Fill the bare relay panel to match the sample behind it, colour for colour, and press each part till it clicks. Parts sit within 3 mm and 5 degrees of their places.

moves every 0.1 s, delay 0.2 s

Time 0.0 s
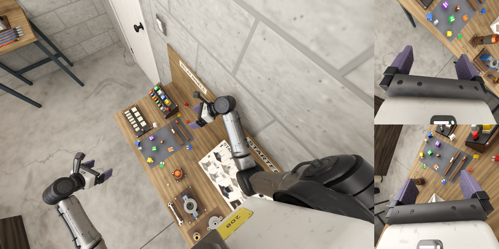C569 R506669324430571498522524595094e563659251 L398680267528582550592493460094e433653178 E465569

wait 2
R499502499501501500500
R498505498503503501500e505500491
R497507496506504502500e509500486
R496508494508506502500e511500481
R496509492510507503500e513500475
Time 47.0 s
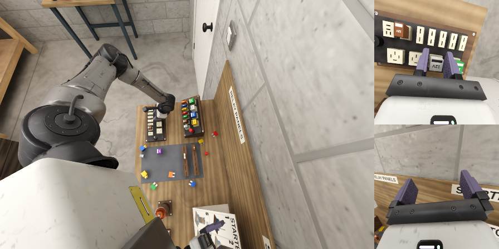C569 R527629209583462542538484409094e437623132 L446716346448585495490500599033e424609351 E556569

L500488498499501499500
L499477493498502498500
L496476478493505494500
L493483459486509490506
L491489447482512486500
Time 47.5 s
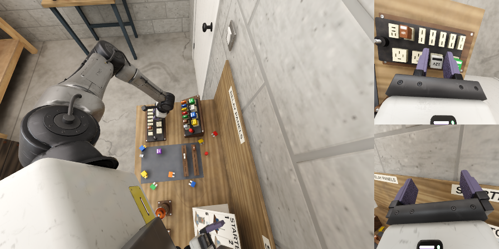C569 R527629209583462542538484409094e437623132 L446709344450586494492502600033e419603353 E556569

L491493445481512483500
L492496447481511480500e480490497
L493499449482511478500e482491497
L493500451485510476500
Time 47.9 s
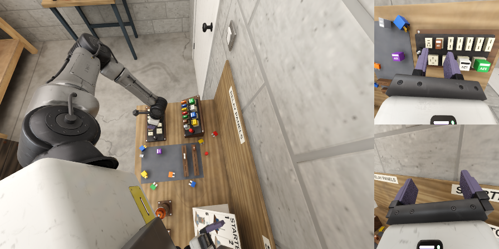C569 R527629209583462542538483409094e437623132 L443705322468592478512527596039e409598352 E556569

L493501451487510474500
L493502451491511473500
L494503451494511472500
L494504453496510475500
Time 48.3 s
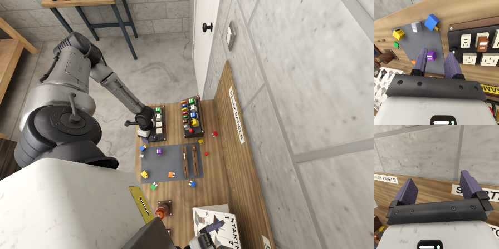C569 R527629209583462542538484409094e437623132 L440705301497592462539536585039e402598349 E556569

L493504456497509478500
L493505458498509480500
L493508459500509481500e477522476
L494510459501509481500e477525472
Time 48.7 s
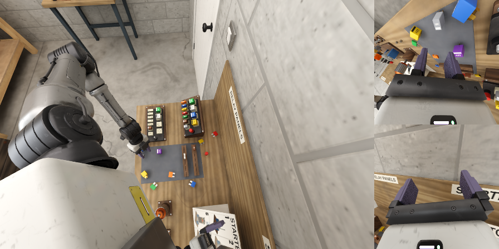C569 R527629209583462542538484409094e437623132 L437707281523587455561523576039e394604342 E556569

L494513463501508483500
L494516470501507486500
L495519481501504491500
L498518491500502496500
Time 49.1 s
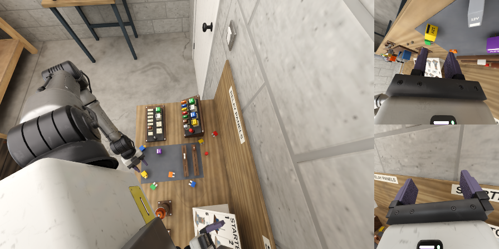C569 R527629209583462542538483409094e437623132 L435711265539579452574505567039e384614330 E556569

L500512498
L501506501
hold
hold
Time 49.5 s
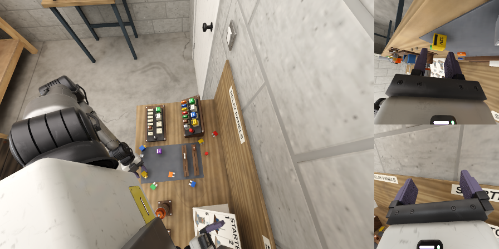C569 R527629209583462542538484409094e437623132 L434717261542576451576500565039e383619325 E556569

hold
hold
L500507500
L500514500500501500500
L501515499
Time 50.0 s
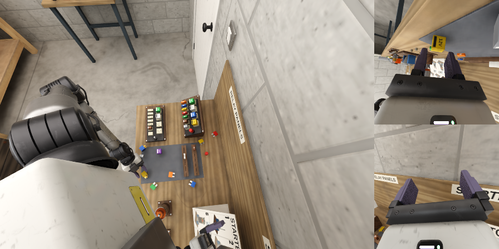C569 R527629209583462542538484409094e437623132 L434718261542577451576500565039e383619324 E556569

L501513499
L500510500
L500507501
hold
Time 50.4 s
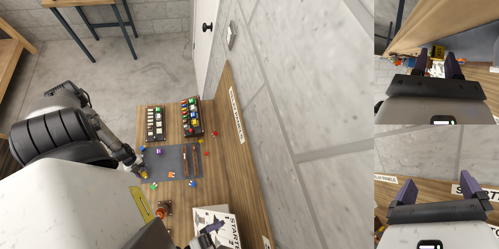C569 R527629209583462542538484409094e437623132 L434724261541577451577500564039e385623322 E556569

hold
L499500500501500500480
hold
L500500500500500500500
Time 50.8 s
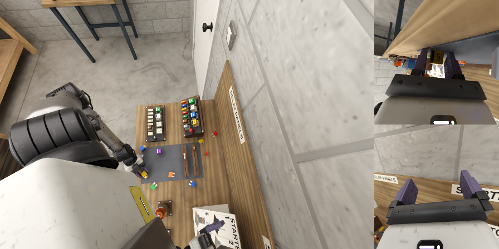C569 R527629209583462542538484409094e437623132 L434725261541577451577500564039e385624322 E556569

hold
L500500500
hold
hold
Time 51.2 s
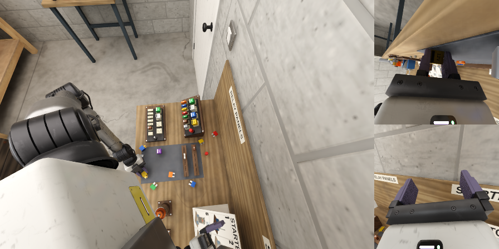C569 R527629209583462542538484409094e437623132 L434725261541577451577500564026e385624322 E556569

hold
L500488502501500500500
L502476505503501501500
L504470514510502502500
L508470522516503502500
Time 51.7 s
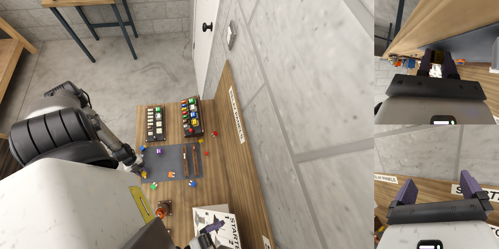C569 R527629209583462542538483409094e437623132 L434722262541577452577499564026e384622322 E556569

L509475528521504504500
L510481532524505505500
L510486534525506506500
L510489535525506507500
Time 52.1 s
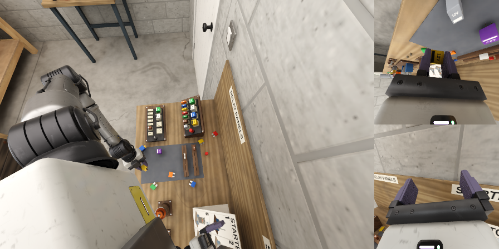C569 R527629209583462542538484409094e437623132 L438709273534591475581485557026e387612334 E556569

L510492535525506508500
L510494536525506508500
L510495535525507509500
L510496535525506510500
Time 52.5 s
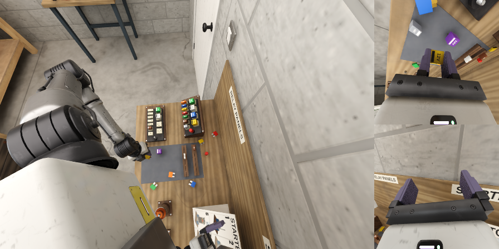C569 R527629209583462542538484409094e437623132 L442705289522597508588477542026e391612336 E556569

L511497535524506511500
L511498535524506511500e516515499
L510500535524506512500
L510501535523505512500
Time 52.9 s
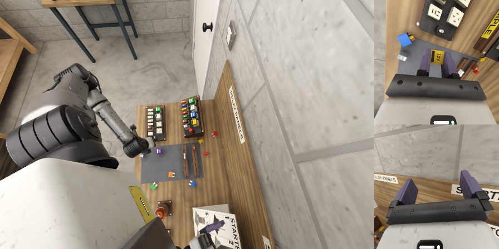C569 R527629209583462542538484409094e437623132 L446704304510591540595479524026e396617336 E556569

L510503532522505512500
L509504529520504511500
L507507524517503510500
L506510520513502508500
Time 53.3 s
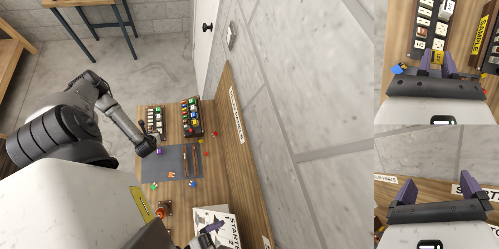C569 R527629209583462542538484409094e437623132 L450705316500576564599489513026e401623335 E556569

L504514512508501505500
L502515505504501502500
L500511501501501501500
L499506500
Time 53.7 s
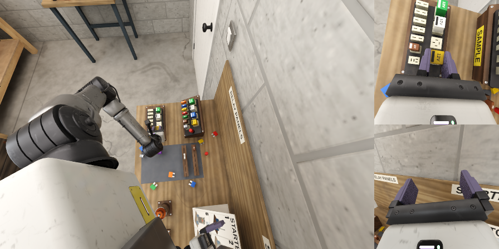C569 R527629209583462542538484409094e437623132 L452710323494564576599497510026e407629332 E556569

L500502500
hold
hold
hold
L501501501
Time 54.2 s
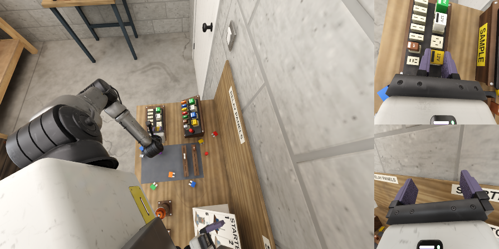C569 R527629209583462542538484409094e437623132 L452712323495564577600498509026e408631331 E556569

L501502501
L500503500
L500504500
L500504500
L500504500
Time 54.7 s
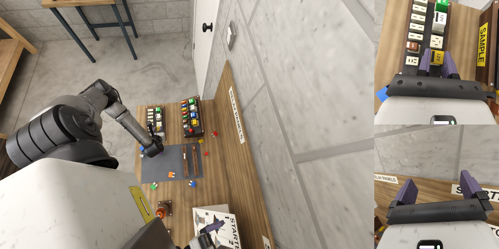C569 R527629209583462542538484409094e437623132 L452713324495564577600498509026e408631331 E556569

hold
L500503499
hold
hold
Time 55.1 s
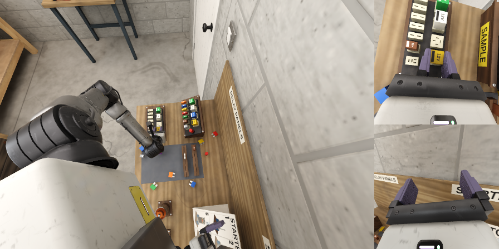C568 R533627210582462542539484409094e443621132 L456712324494564577599498510026e413630330 E556569

L500505500
L500508500
L500510500
L500511500
L500512500
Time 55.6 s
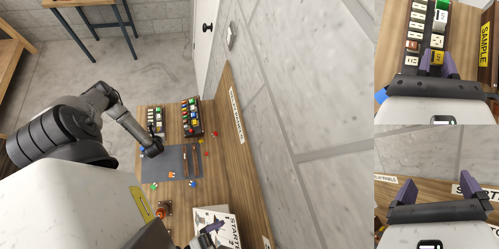C568 R532627211582462542539484409094e443621132 L456713324494563577599498510026e413630330 E556569

L500512500
L500512500
hold
hold
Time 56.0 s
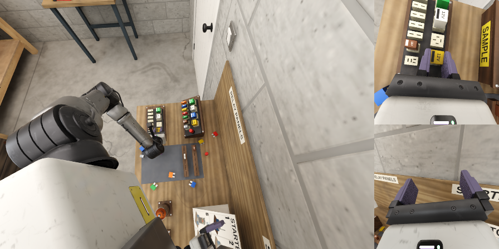C568 R533627211582462542539484409094e443621132 L456714324494563578599498510026e414631329 E556569

L500506500
L500503500
L500500500
L500498500
hold
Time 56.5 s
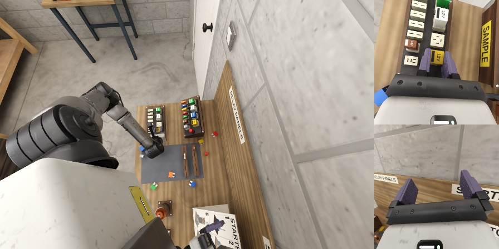C568 R533627210582462542539484409094e443621132 L456714324494563577599498510026e413631329 E556569

hold
hold
L500498499500499500510
L500499499500499500507
hold
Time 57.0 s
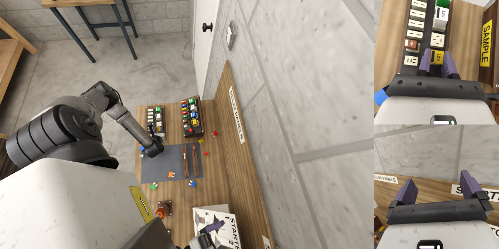C569 R527629209583462542538483409094e437623132 L452716324495564576600498509026e409632330 E556569

hold
hold
L500501500
hold
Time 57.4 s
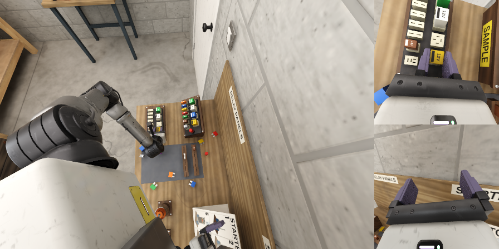C569 R527629209583462542538484409094e437623132 L452716324494564576600498510033e409632330 E556569

hold
hold
L500488499500500499500
L501477495500499496500
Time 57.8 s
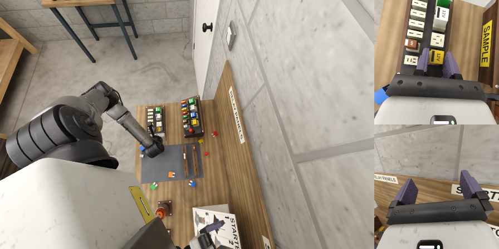C569 R527629209583462542538484409094e437623132 L452716324494564576599498510033e409633330 E556569

L505476484499496486500e493493504
L510483471497493475508
L513489463494492468500
L513493462491492465500
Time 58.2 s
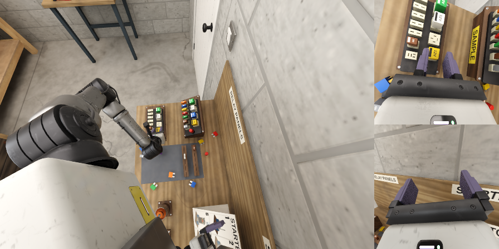C568 R533627210582462542539484409094e443621132 L459705317502566575596478516033e410628330 E556569

L513497463487493465500
L513499465485495467500
L513500467482495469500
L512501469479496471500e491498497
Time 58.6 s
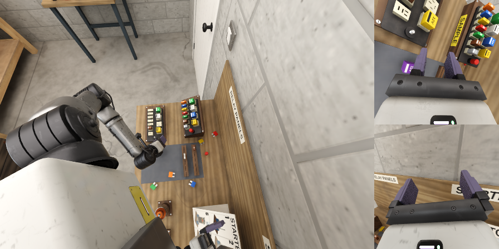C569 R527629209583462542538484409094e437623132 L460705301531570565572439532041e400632325 E556569

L511502470476497474500e493496500
L510503470474497477500e493496499
L509504469471496480500e494497499
L509505468469496483500e496498499
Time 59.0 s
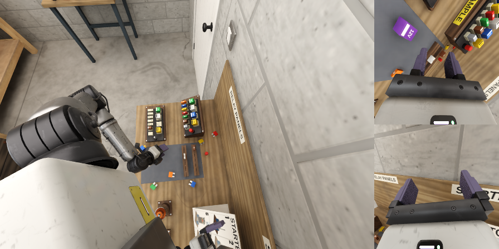C569 R527629209583462542538484409094e437623132 L465705288556572542543432559041e396631324 E556569

L510506466467495487500
L510509464465494490500
L509512464467493494500
L509515466470493497500
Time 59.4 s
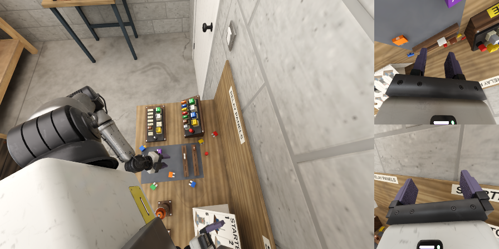C568 R533627210582462542539484409094e443621132 L474706274568572513524461589041e400629322 E556569

L508519472475493499500
L506521478481494500500e507514487
L502521487489497501500
L501519495496499500500
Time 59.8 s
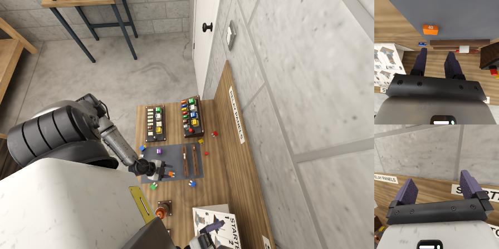C569 R527629209583462542538484409094e437623132 L472716261570571493514496599041e397637316 E556569

L500512499
L500505500
L500502501
hold
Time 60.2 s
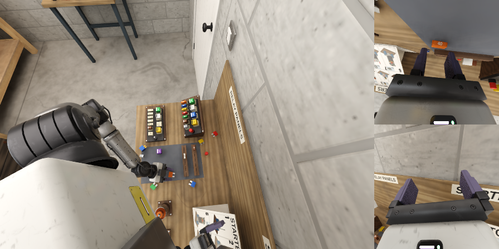C569 R527629209583462542538484409094e437623132 L473721259570570491514500599041e398640314 E556569

hold
hold
L500504501
L500508501499501501500
L500508500
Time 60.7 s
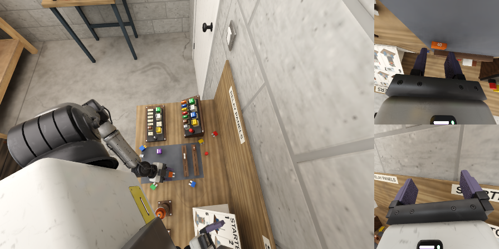C569 R527629209583462542538484409094e437623132 L473722259570570491514500599041e398640313 E556569

L501506500500501500500
L500504500
hold
hold
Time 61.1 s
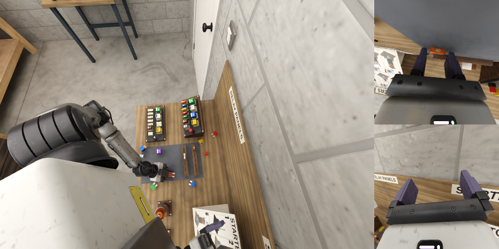C569 R527629209583462542538484409094e437623132 L473725260570571489515500599041e399641312 E556569

L500500500500500500481
hold
hold
hold
hold
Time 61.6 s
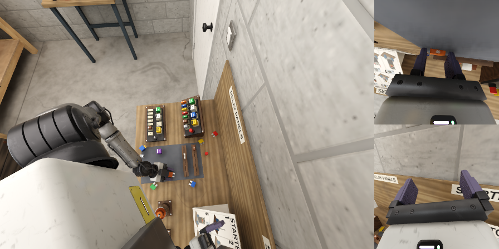C569 R527629209583462542538484409094e437623132 L473725260570571489515500599039e399641312 E556569

hold
hold
hold
L499487502501500500500
L498475507503501500500
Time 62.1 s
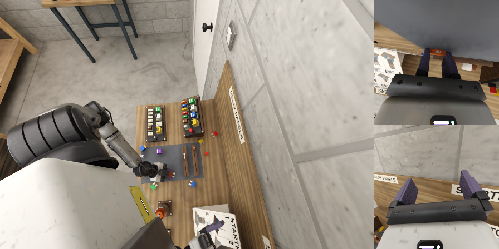C569 R527629209583462542538484409094e437623132 L473725260570571489515500599028e399641312 E556569

L493469520510504500500
L489468533517506500500e494474529
L485472544523508502500
L483478551527509503500
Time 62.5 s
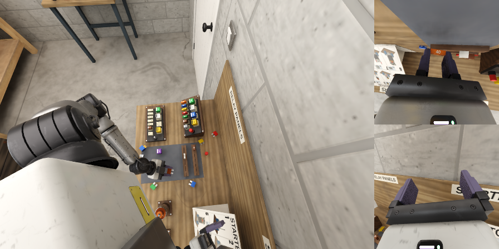C569 R527629209583462542538483409094e437623132 L470713267569572496520487597028e396633321 E556569

L482484553530508506500
L482488552531507508500
L483491550530507511500
L483493549530506515500e502483515
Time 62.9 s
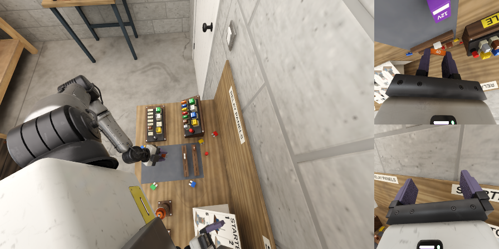C568 R533627210582462543539484410094e443621132 L467703290564575519533451580028e397619331 E556569

L483495548528505518500
L483496546526505520500
L482497545523505523500
L481498546521505526500
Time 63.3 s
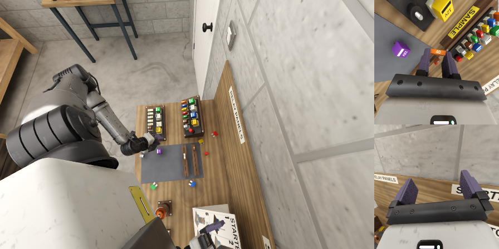C569 R527629209583462542538483409094e437623132 L455703310547576545555434552028e393614336 E556569

L481499547518506528500
L480500547515507529500
L479501550512508531500
L479503551509508531500
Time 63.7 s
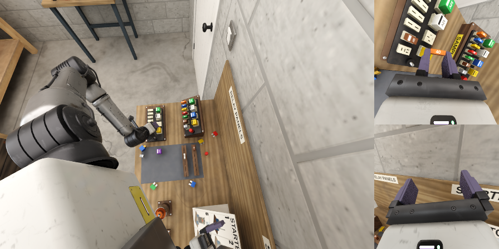C569 R527629209583462542538483409094e437623132 L446702330522575563583452529028e395609340 E556569

L481506549506508528500
L482509545504509525500
L486514534502507519500
L490519523501505513500
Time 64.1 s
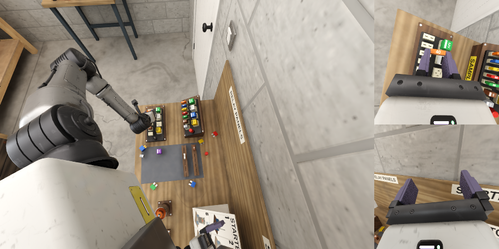C568 R533627210582462542539484409094e443621132 L442703351498572569598488515028e401603343 E556569

L496522511e511513499
L499520503500501502500
L500512500
L499505499
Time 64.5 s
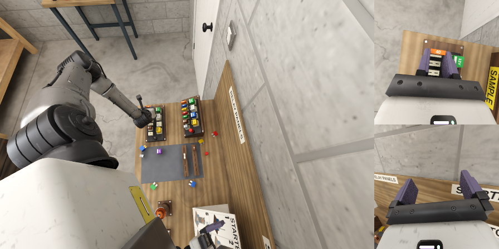C569 R527629209583462542538484409094e437623132 L436713358494571570600500509028e401610343 E556569

L500502499
hold
hold
hold
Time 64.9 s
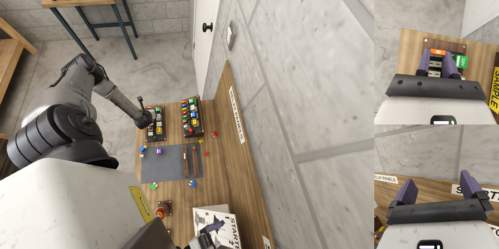C569 R527629209583462542538484409094e437623132 L435715357493571570600500509028e402611343 E556569

hold
L500501500
L500503500
L500504500
L500505500
L500505500
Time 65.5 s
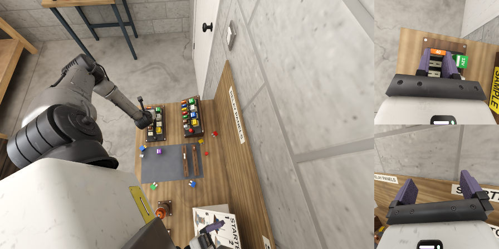C569 R527629209583462542538484409094e437623132 L436716357494571570600500509028e402612342 E556569

L500504500
hold
hold
hold
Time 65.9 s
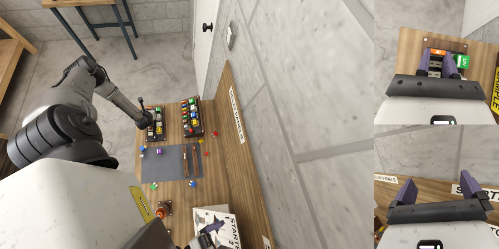C569 R527629209583462542538484409094e437623132 L436717357493571570600500509028e402613342 E556569

L500501500500500500510
L500499500500500500507
hold
hold
L500497503
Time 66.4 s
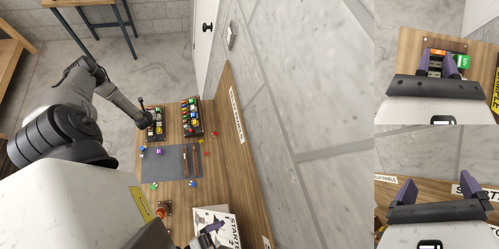C569 R527629209583462542538483409094e437623132 L435717357493571571600500509033e402613342 E556569

L499494507
L499492510
L499492510
L500494508
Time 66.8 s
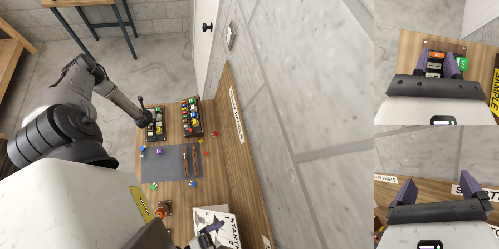C569 R527629209583462542538483409094e437623132 L435715359493571570600500509035e402612343 E556569

L500496505
L500498502
L500499501
L500500500500500500487
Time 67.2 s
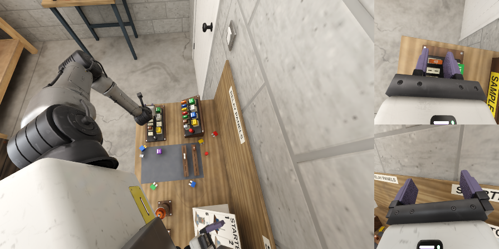C569 R527629209583462542538484409094e437623132 L435713362493571570600500509035e401609344 E556569

L500500500
hold
hold
hold
hold
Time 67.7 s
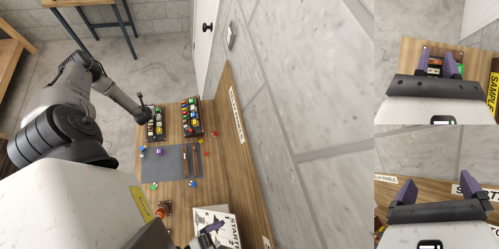C569 R527629209583462542538484409094e437623132 L435713362493571570600500509028e401609344 E556569

hold
L500503500
L500506500
L500508500
L500508500
L500510500
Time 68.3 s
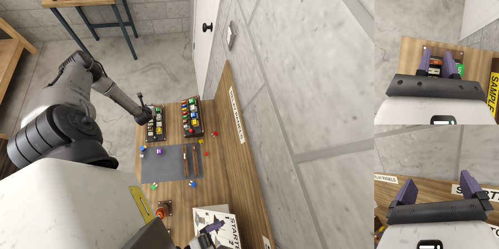C568 R533627211582462542539484409094e443621132 L439711362493571570599500510028e405607343 E556569

L500512500
L500511500
L500511500
hold
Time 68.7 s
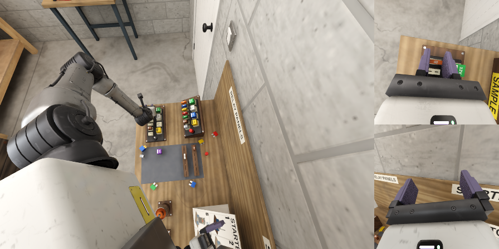C568 R533627211582462542539484409094e443621132 L439712362493570571599500510028e406608343 E556569

hold
L500507499
L500503499
L500501500
L500499500
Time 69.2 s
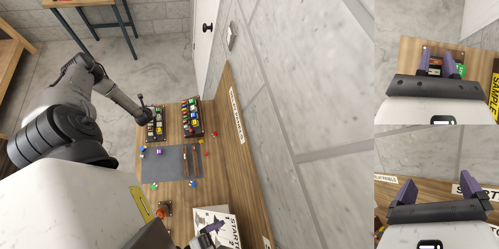C568 R533627211582462542539484409094e443621132 L439712362493570571599500510028e406608343 E556569

hold
hold
hold
hold
